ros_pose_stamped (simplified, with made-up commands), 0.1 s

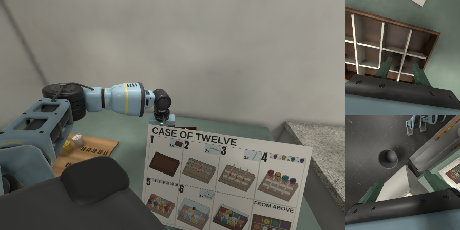R 330 -303 189, 0 1 -100, 0 100 1, 110. L 498 428 43, -1 -1 -100, -66 75 0, 55. Base. Head 42 35. Camera 157 59 526, 61 55 -57, 67 -74 0
right_pose: {position: {x: 0.3299, y: -0.3028, z: 0.1894}, orientation: {x: 0.001, y: -1.000, z: -0.004, w: 0.000}}
right_gripper: {position: 0.1100}
left_pose: {position: {x: 0.4981, y: 0.4279, z: 0.0435}, orientation: {x: 0.352, y: -0.936, z: 0.003, w: 0.005}}
left_gripper: {position: 0.0552}
base: {forward: 0.0000, left: 0.0000, turn_left: 0.000}
head: {pan: 0.734, tilt: 0.610}

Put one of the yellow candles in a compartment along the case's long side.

right_pose: {position: {x: 0.3301, y: -0.3028, z: 0.1890}, orientation: {x: 0.001, y: -1.000, z: -0.004, w: 0.001}}
left_pose: {position: {x: 0.4981, y: 0.4278, z: 0.0495}, orientation: {x: 0.352, y: -0.936, z: 0.003, w: 0.005}}
base: {forward: -0.0002, left: -0.0001, turn_left: 0.000}
